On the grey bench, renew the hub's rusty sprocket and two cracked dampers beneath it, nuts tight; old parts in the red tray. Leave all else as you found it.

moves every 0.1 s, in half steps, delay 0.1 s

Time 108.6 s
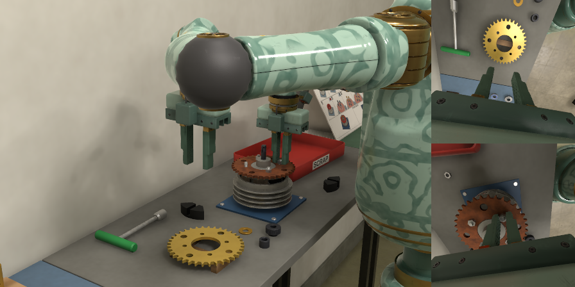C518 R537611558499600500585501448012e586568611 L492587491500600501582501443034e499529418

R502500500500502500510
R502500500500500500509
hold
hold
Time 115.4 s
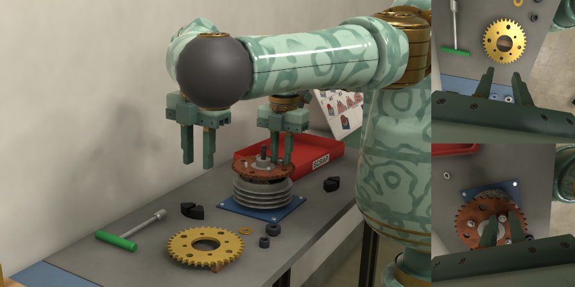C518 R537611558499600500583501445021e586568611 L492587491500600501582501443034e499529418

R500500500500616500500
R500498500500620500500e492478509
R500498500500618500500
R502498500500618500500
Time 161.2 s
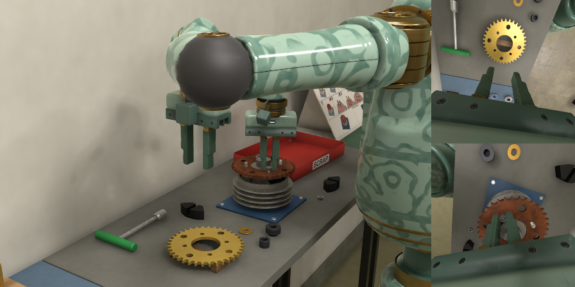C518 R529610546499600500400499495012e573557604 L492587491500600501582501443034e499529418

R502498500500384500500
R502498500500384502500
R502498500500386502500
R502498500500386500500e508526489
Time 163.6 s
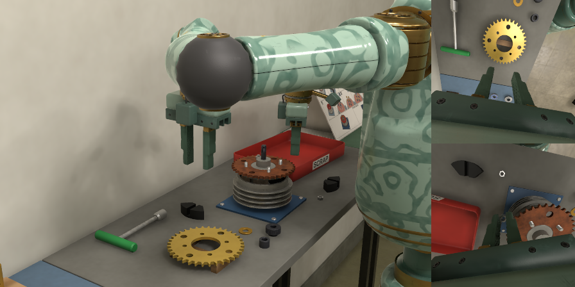C518 R548611572499600500473499404012e598564622 L492587491500600502582501443034e499529418

R542572554500604500500e579526515
R529574535500596500500e555528501
R515566519502560498500e532528491
R505554505502522500500
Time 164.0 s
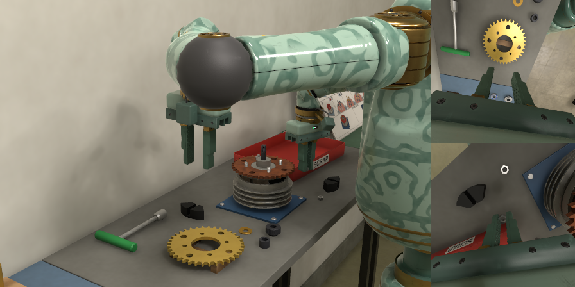C518 R556626582499600500416499445012e614569626 L492587491500600502582501443034e499529418

R500542500
R500534498
R500524500
R500516498
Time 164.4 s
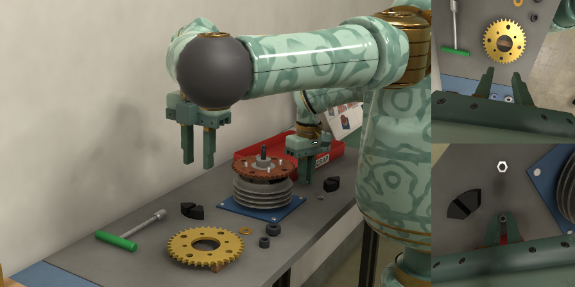C518 R556635582499600500414499449012e617574623 L492587491500600501582501443034e499529418

R500506500
hold
hold
hold
R502498500500500500511
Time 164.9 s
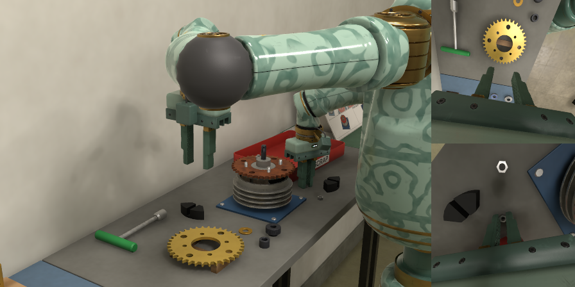C518 R556636582499600500414499449012e617575622 L492587491500600501582501443034e499529418

hold
hold
hold
R500494500
R500470500
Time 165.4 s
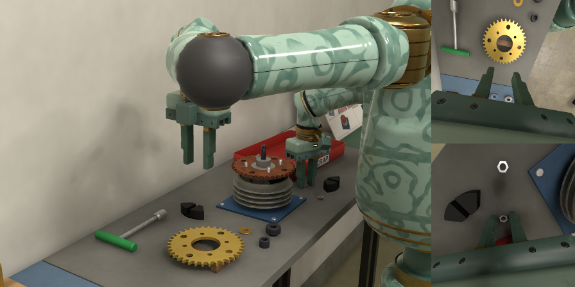C518 R557636582499600500414499449023e617574623 L492587491500600501582501443034e499529418

R498444498500508500500
R487432492500550500500
R474432488498594500500
R463432482498614500500
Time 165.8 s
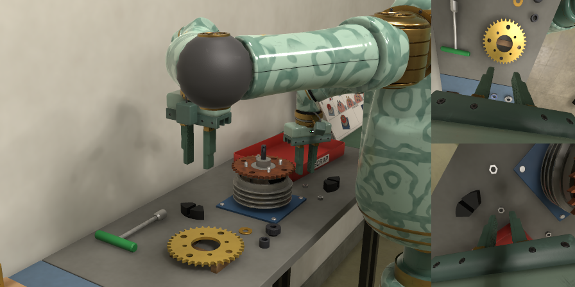C518 R555625581498600500404499471023e615570625 L492587491500600501582501443034e499529418

R455432478500620498500
R447432475500622498500
R446434473498622500500
R446436473498620500500e433442487
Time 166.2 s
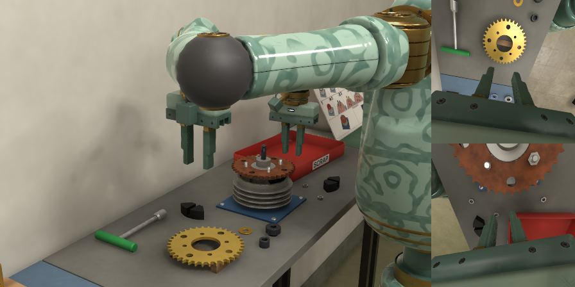C518 R545610577499600501416499555023e601559626 L492587491500600501582501443034e499529418

R444438472500620500500e436440483
R442440472500622500500e437434477
R442444470500620500500e441432474
R446460473498620500500e448440471
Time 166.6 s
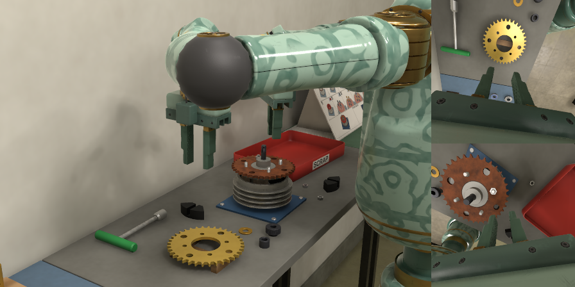C518 R533597571499600501489499599023e587546622 L492587491500600501582501443034e499529418

R455482476498612502500e460458473
R474512488500572502500e479490482
R490536496e493518491
R500544500e503532496
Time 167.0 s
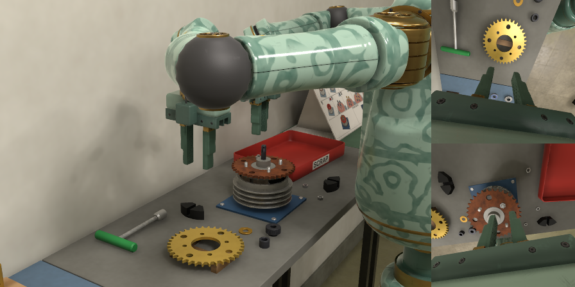C518 R525596567500600501552500586023e578537617 L492587491500600501582501443034e499529418

R502536500e504530499
R502524498
R502516500500500500500
hold
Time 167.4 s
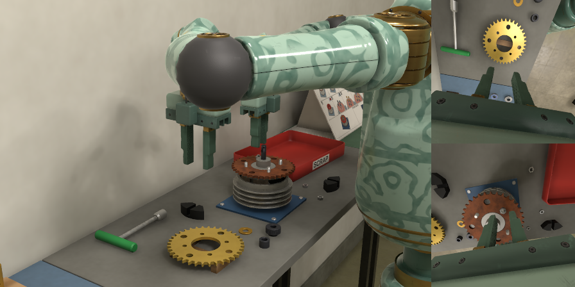C518 R525603567499600500552500586023e578543616 L492587491500600501582501443034e499529418

hold
hold
hold
R500508498500504500500
R500516498500508500500
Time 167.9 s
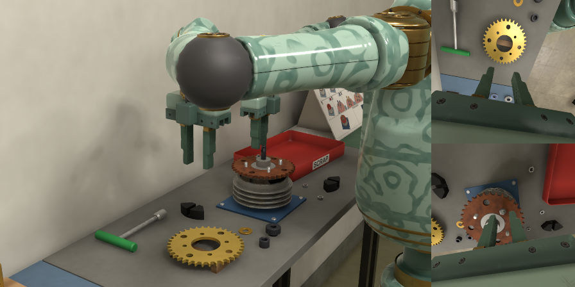C518 R525604567499600500552500585023e578543616 L492587491500600501582501443034e499529418

R500530498500508500500
R500536500
R500530500
R500514500
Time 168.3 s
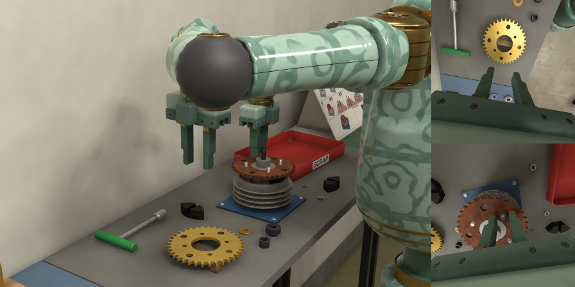C518 R524610567500600500556500583023e579547615 L492587491500600501582501443034e499529418

hold
R502500500500500500486
hold
hold
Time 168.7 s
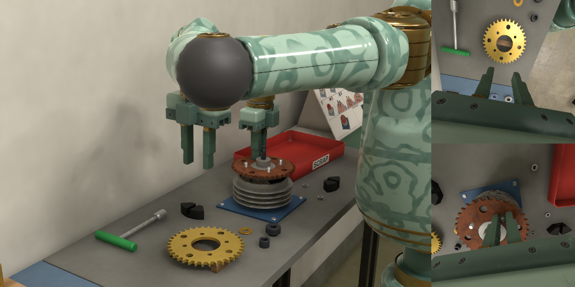C518 R524611567499600500556500583012e579548615 L492587491500600501582501443034e499529418

hold
R500500500500500500497
R500500500500500500505
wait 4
R500500500500500500490
hold
R500500500500474500500
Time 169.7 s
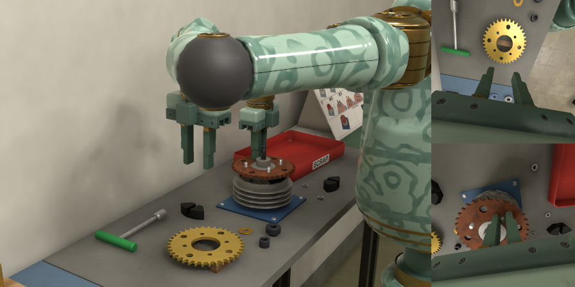C518 R524611567500600500555500583012e579548615 L492587491500600501582501443034e499529418

R500500500500430500500
R500500500500398502500
R500500500500388502500
R500500500500388502500e507524495
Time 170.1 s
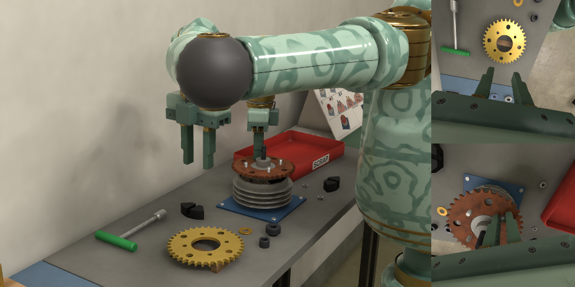C518 R524611567499600500505500600012e579550614 L492587491500600501582501443034e499529418

R500500500500386500500
R500500500500386500500
R500500500500386502500
R500500500500386502500e507524495
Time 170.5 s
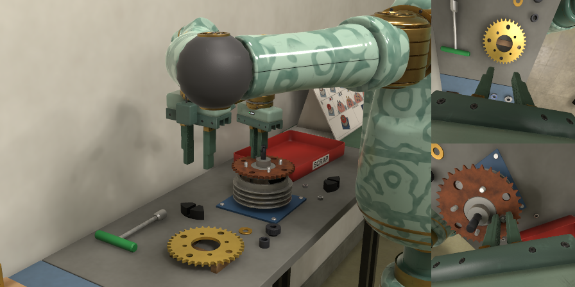C518 R524611566500600500429500571012e580554613 L492587491500600502582501443034e499529418

R500500500500388502500
R500500500500386500500
R500500500502386500500
R500500500500386502500e505524493
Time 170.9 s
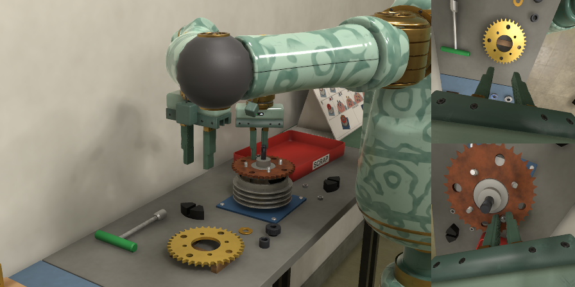C518 R525611566500600500400500496012e581558612 L492587491500600501582501443034e499529418

R500500500500386502500
R500500500500386502500
R500500500500386502500e506522489
R500500500500388502500
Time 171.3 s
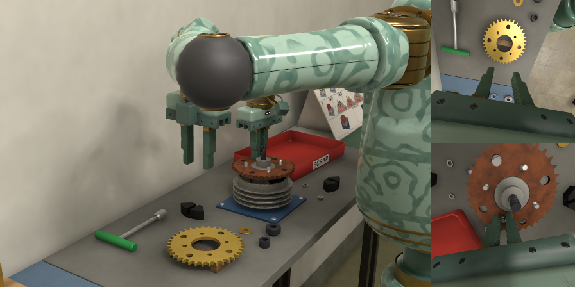C518 R525611566500600500437500423012e582563611 L492587491500600502582501443034e499529418

R500500500500388502500
R500500500500386502500e506522489
R500500500500384500500
R500500500500386500500
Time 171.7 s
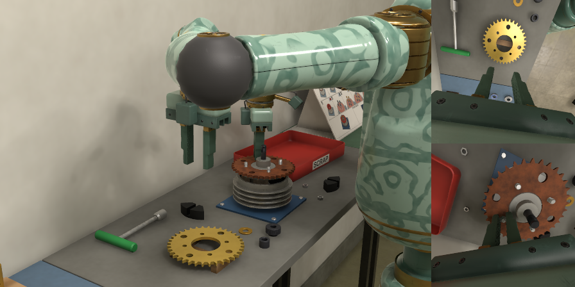C518 R525611567500600500514500401012e583567609 L492587491500600501582501443034e499529418

R500500500500386500500e504522487
R500500500500410500500
R500500500500456502500
hold
